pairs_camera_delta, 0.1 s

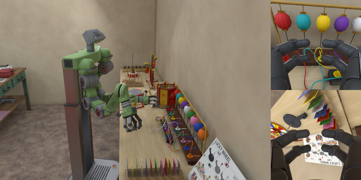R 0 241 1423, 33 94 -9, 51 -9 86, 22, tips 18 -19 131, 18 19 130, -18 19 131, -18 -19 131. L 211 95 2155, 100 6 2, 0 31 -95, 21, tips 19 19 131, 18 -19 131, -18 -19 131, -18 19 131. Base. Camera 1019, 0 -94 -34

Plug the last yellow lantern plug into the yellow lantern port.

R: position x=+0 y=+0 z=+0 grip=-1 thumb thumb_x=+0 thumb_y=+0 thumb_z=+0 index index_x=+0 index_y=+0 index_z=+0 middle middle_x=+0 middle_y=+0 middle_z=+0 ring ring_x=+0 ring_y=-1 ring_z=+0 | L: position x=-25 y=-13 z=-5 rotation rx=+0.1 ry=+0.0 rz=-0.3 grip=-1 thumb thumb_x=+0 thumb_y=+0 thumb_z=+0 index index_x=+0 index_y=-1 index_z=+0 middle middle_x=+0 middle_y=+0 middle_z=+0 ring ring_x=+0 ring_y=+0 ring_z=+1 | base forward=+0 left=+0 turn_left=+0.0
